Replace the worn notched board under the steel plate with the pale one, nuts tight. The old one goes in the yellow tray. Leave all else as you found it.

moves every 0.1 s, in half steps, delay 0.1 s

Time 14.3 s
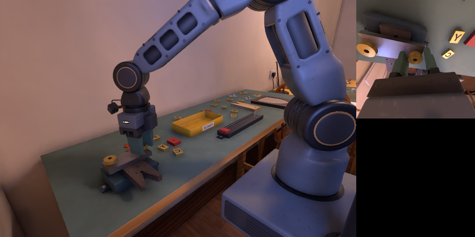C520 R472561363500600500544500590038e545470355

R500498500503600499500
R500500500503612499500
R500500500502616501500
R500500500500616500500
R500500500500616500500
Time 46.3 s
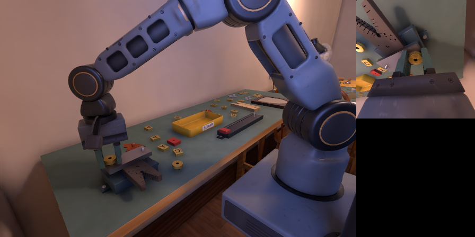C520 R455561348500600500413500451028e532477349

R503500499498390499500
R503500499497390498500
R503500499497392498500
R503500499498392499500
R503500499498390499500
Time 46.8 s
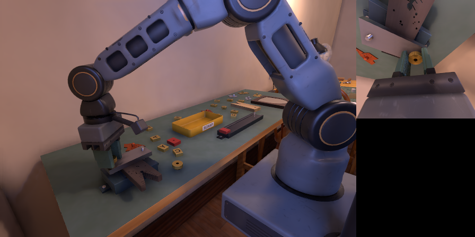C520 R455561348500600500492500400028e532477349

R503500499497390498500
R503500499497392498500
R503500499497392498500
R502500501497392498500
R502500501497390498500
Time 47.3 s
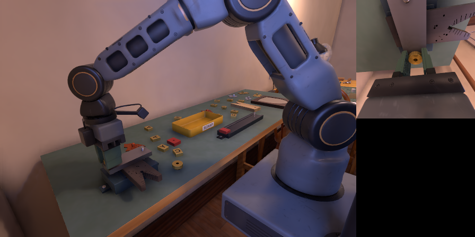C520 R455561348500600501578500437028e532477349

R502500501497390498500
R502500501497390498500
R502500501498392499500
R502500501498392499500
R502500501498390499500
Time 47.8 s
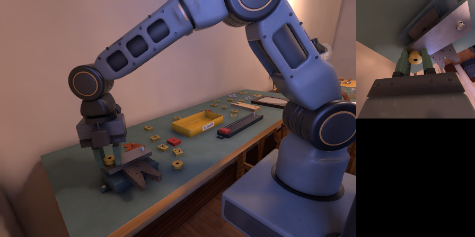C520 R455561348500600500596500529028e532477349

R502500501498390499500
R502500501498396499510
R502500501498416499500
R500500500498440499500
R500500500498468499500
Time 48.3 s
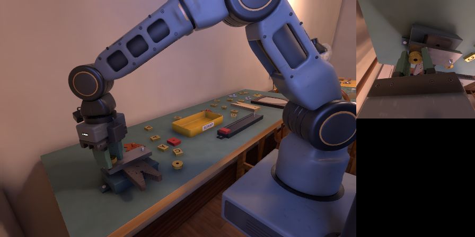C520 R455561348500600500536500593033e532477349

hold
hold
R500500500500500500500
hold
hold
R500498500500520500500
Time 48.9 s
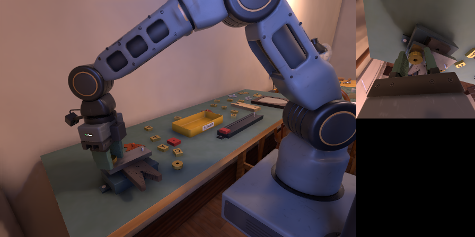C520 R455561348501600500522500598038e532477350

R500498500500544500500
R500500500502574501500
R500500500502600501500
R500500500503612499500
R500500500503616499500
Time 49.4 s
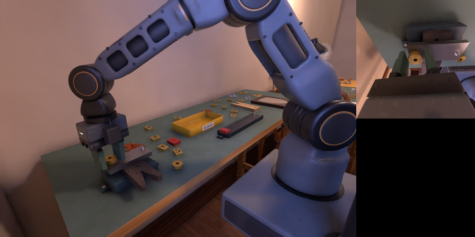C520 R455561348500600500573500569038e532477350

R500500500503616499500
R502500501502616501500
R502500501502616501500
R500500500502616501500
R500500500503616499500
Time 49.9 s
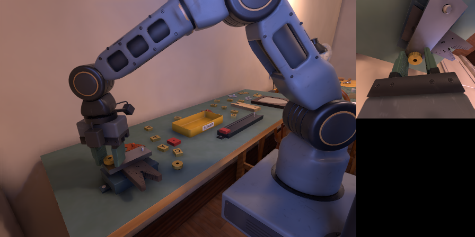C520 R455561348500600500596500472038e532477349

R500500500503616499500
R500500500502616501500
R500500500502616501500
R500500500500616500500
R500500500501614498500
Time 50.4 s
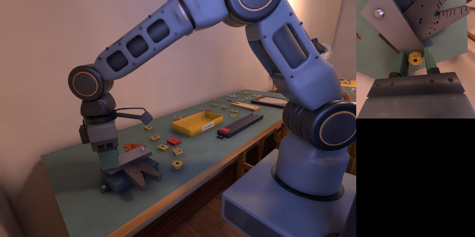C520 R455561348501600501524501403038e532477349

R500500500503616499500
R500500500503616499500
R500498500502618501500
R500498500502616501500
R500500500502616501500
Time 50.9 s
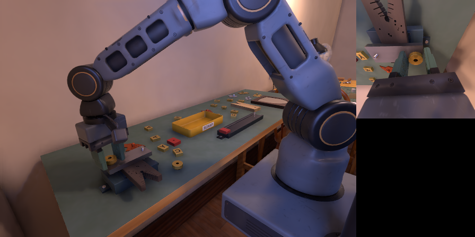C520 R455561348501600500429501430038e532477349

R500500500503616499500
R502500501503616499500
R500500500502616501500
R500500500502616501500
R500500500502612501478
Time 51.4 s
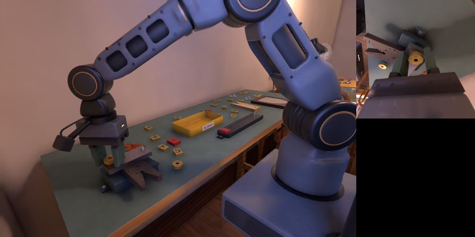C520 R455561348501600500403501526038e532477350

R500500500502590501500
R500500500500558500500
R500500500500512500500
R502500501500470500500
R502500501498428499500
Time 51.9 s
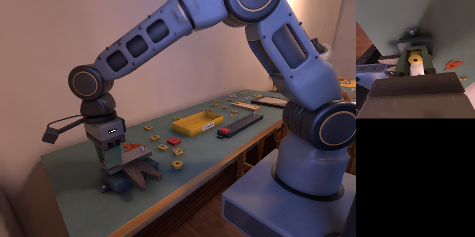C520 R455561348500600500428500569029e532477350

R502500501498400499500
R502500501498386499500
R502500501498384499500
R502500501498384499500
R502500501497382498500
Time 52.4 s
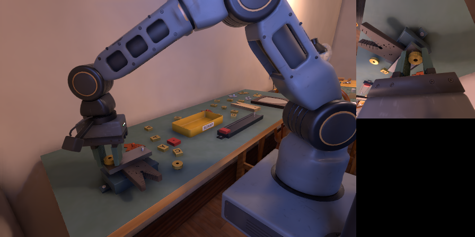C520 R455561348500600500401500485029e532477349

R502500501497382498500
R502500501498384499500
R502500501498384499500
R502500501498384499500
R502500501498384499500
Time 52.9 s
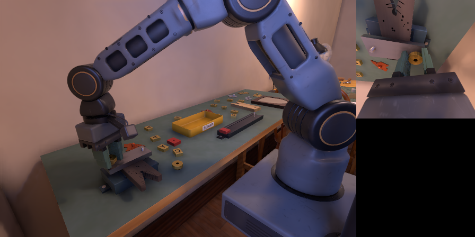C520 R455561348501600501463501407029e532477349

R502500501497384501500
R502500501496384500500
R502498501497384498500
R502498501498384499500
R500498500498384499500
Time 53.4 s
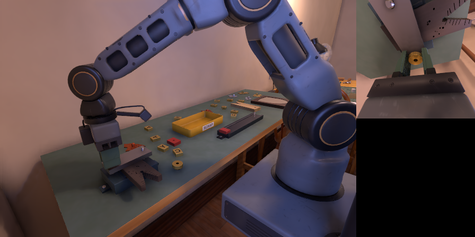C520 R455561348500600501561500421029e532477349

R500498500497384498500
R500498500497384498500
R502498501497382498500
R502498501498382499500
R502498501498384499500
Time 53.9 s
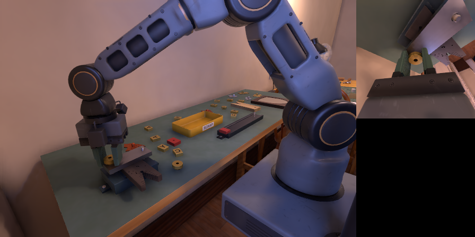C520 R455561348500600500599500513029e532477350

R502498501498384499500
R502498501498384499500
R502498501498388499510
R502498501498410499500
R502498501498438499500
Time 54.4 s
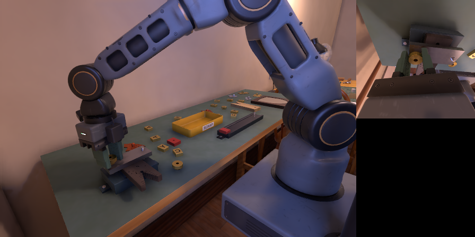C520 R455560348500600500541500591029e532477349

R500500500498468499500
hold
R500500500
hold
hold
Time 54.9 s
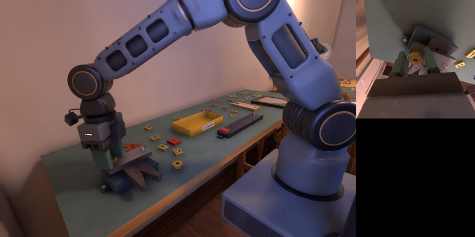C520 R455560348501600500522500598039e532477350

hold
R500500500500520500500
R500500500502544501500
R500500500502574501500
R502500501502600501500
R502500501502612501500
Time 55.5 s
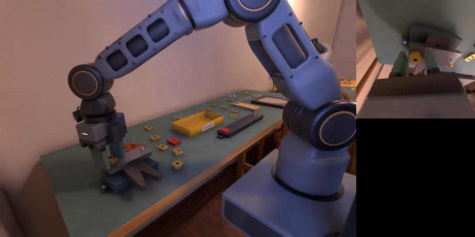C520 R455560348500600500549500587039e532477350

R500500500503616499500
R500500500503616499500
R500502500502616501500
R500500500502616501500
R500500500502616501500
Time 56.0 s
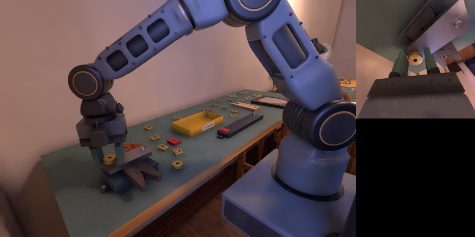C520 R455560348500600501600500503039e532477349

R500500500503616499500
R500500500501616498500
R500500500502616501500
R500500500502616501500
R502500501502616501500
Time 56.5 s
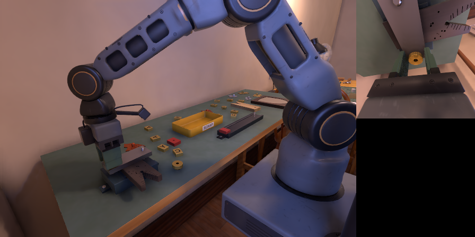C520 R455561348501600501553500415039e532477349

R500500500503616499500
R500500500503616499500
R500500500502616501500
R500500500502616501500
R500500500500616500500
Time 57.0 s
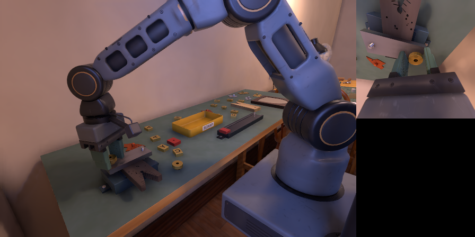C520 R455561348501600501453501412039e532477349

R500500500500616500500
R502500501503614499500
R502498501503616499500
R500500500503616499500
R500500500502616501500
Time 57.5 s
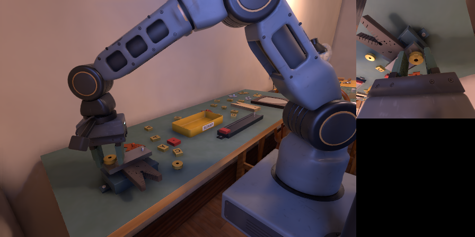C520 R455561348502600500400502495039e532477350

R500500500502612501477
R500500500502590501500
R500500500503558499500
R500500500500512500500
R500500500500470500500
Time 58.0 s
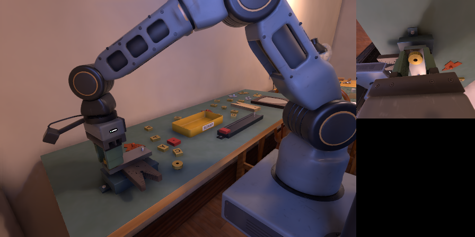C520 R455561348501600500430501571032e532477350

R500500500498428499500
R500500500498400499500
R500500500497386501500
R500500500496384500500
R501500498497384498500
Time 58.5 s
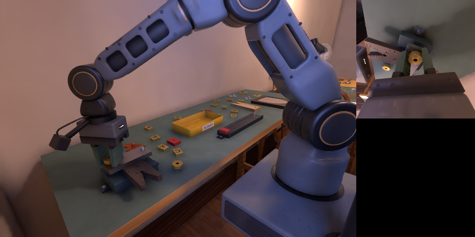C520 R455561348501600500401501516029e532477350

R503500499498384499500
R503500499498384499500
R503500499498382499500
R503500499497384498500
R503500499497384498500
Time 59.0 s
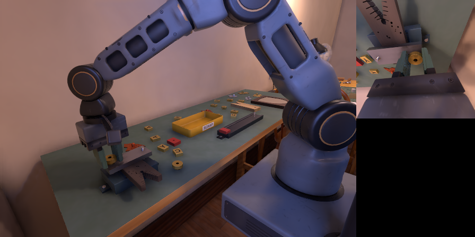C520 R455561348501600501436501423029e532477349

R504500500497384498500
R503500502498384499500
R503500502498384499500
R503500502497384498500
R503500502497382498500
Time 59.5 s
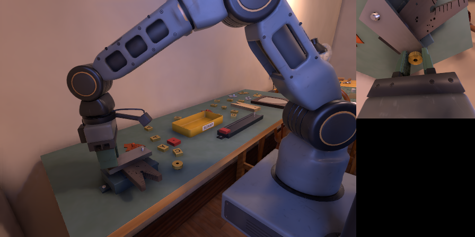C520 R455561348501600501534501406029e532477349

R503498502497384498500
R503498502497384498500
R503498502497384498500
R502498501497384498500
R501498503498384499500
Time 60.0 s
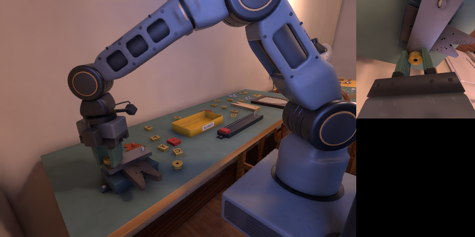C520 R455561347500600501598500482029e532477349

R501498503498384499500
R501498503498384499500
R501498503498384499500
R501498503498388499510
R501498503498410499509
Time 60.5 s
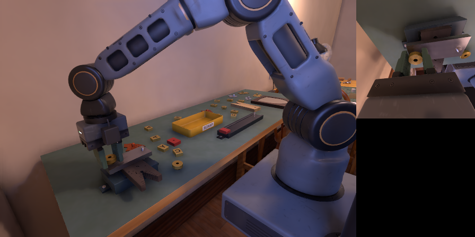C520 R455560347500600500566500576029e532477349

R501500503498438499500
R499500502498468499500
R500500500
hold
hold
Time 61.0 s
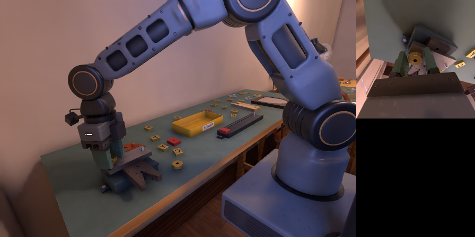C520 R455560348501600500522500597038e532477350

hold
hold
R500500500502518501500
R499500502502542501500
R500500500502574501500
R500500500502600501500
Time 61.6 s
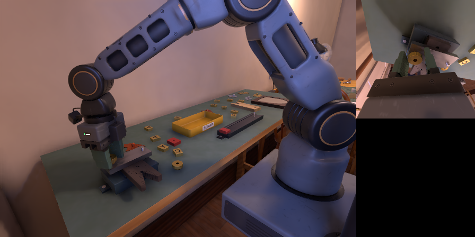C520 R455560348500600500535500594038e532477350

R500500500503614499500
R500498500503616499500
R500500500502616501500
R500498500502616501500
R502500501503616499500
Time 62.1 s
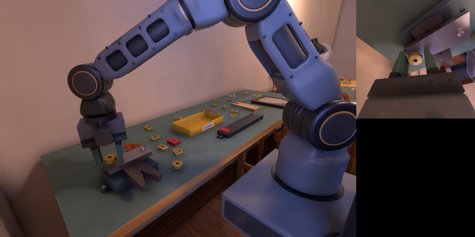C520 R455560348500600501597499524038e532477349

R500500500503616499500
R500500500502616501500
R500498500502616501500
R500500500501616498500
R500500500501616498500
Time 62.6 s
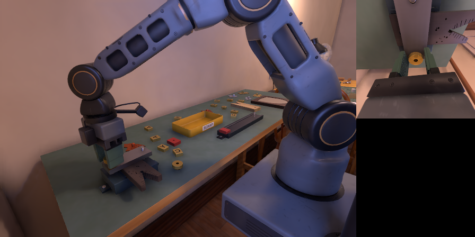C520 R455560348501600501569500428038e532477349

R500500500503616499500
R500498500503616502500
R500498500502616501500
R500500500502618501500
R500500500503616499500
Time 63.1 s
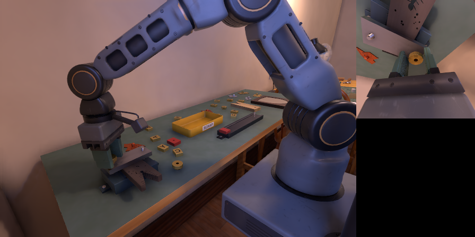C520 R455560348501600500473500404038e532477350

R500500500503616499500
R500500500503616499500
R500500500502616501500
R500500500502616501500
R500498500502616501500
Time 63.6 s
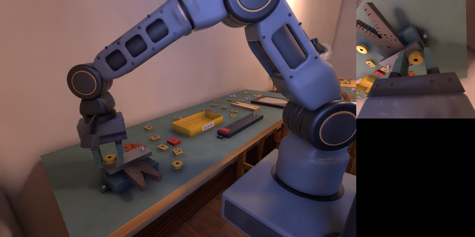C520 R455560348501600500403501475038e532477350

R500498500503616499500
R500500500503612499478
R500500500502588501500
R500500500500558500500
R500500500500512500500
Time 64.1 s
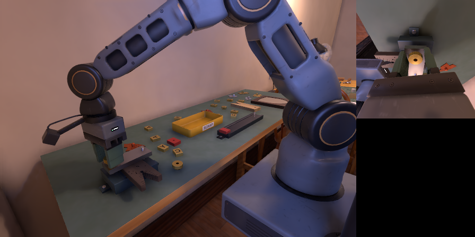C520 R455560348501600500424501565036e532477350

R500500500500470500500
R500500500498428499500
R500500500497400501500
R500500500497386501500
R500500500497384498500
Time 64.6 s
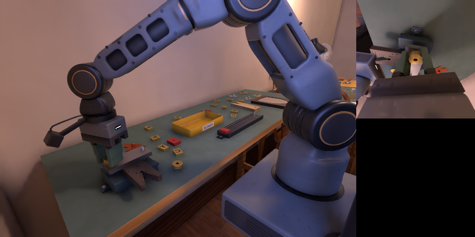C520 R455560348501600500407501536029e532477350

R500500500498384499500
R500500500497384498500
R500500500497384498500
R500500500497384498500
R500500500498384499500
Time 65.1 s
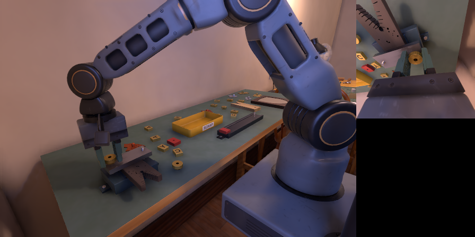C520 R455560348501600500422501437029e532477350

R500500500497384501500
R500500500497384501500
R500500500497384501500
R500500500497384501500
R500500500496384500500
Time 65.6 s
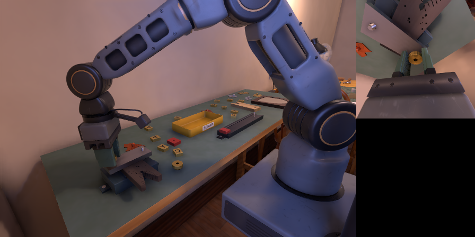C520 R455560348501600501514501401029e532477349

R500500500497384498500
R502500501497382498500
R502500501496384500500
R500500500496384500500
R500500500497384498500
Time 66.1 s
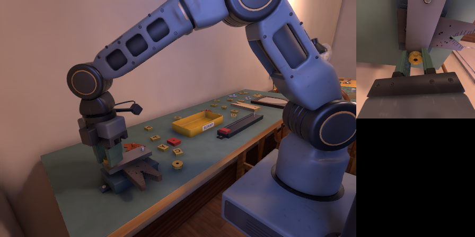C520 R455560348500600501593500462029e532477349

R500500500498384499500
R500500500498384499500
R499500502498384499500
R499500502498384499500
R499500502498388499510
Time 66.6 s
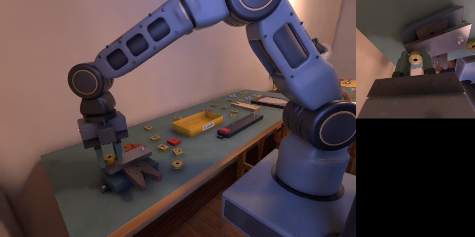C520 R455560348500600500580500560029e532477349

R500500500498410499500
R500500500498438499500
R500500500498468499500
hold
hold
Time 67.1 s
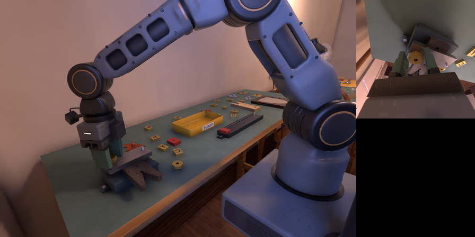C520 R455560348501600500523500597039e532477350

hold
hold
hold
R499500502500518500500
R499500502502542501500
R500500500502574501500
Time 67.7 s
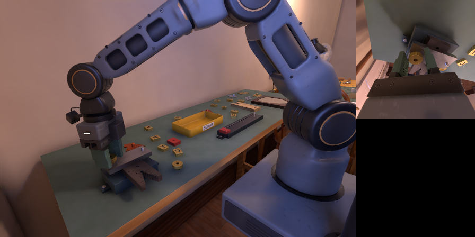C520 R455560348501600500531500595039e532477350

R500498500502600501500
R500498500503614499500
R500500500503616499500
R501502498503616499500
R500500500502616501500
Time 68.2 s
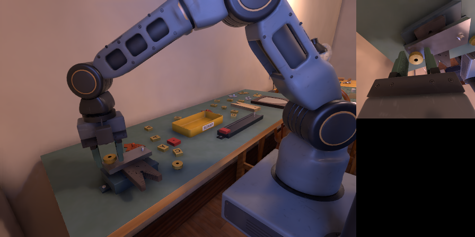C520 R455560348501600500594499533039e532477350

R500500500502616501500
R500500500503616499500
R500500500503616499500
R500500500503616499500
R500498500502616501500
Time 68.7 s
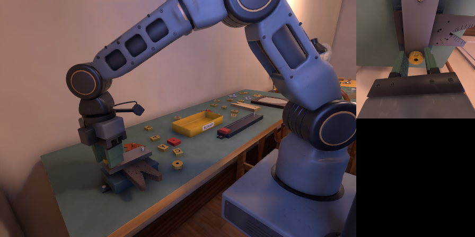C520 R455560348501600501577500436039e532477349

R500498500502616501500
R500500500502616501500
R502500501503616499500
R500500500503616499500
R500500500502616501500
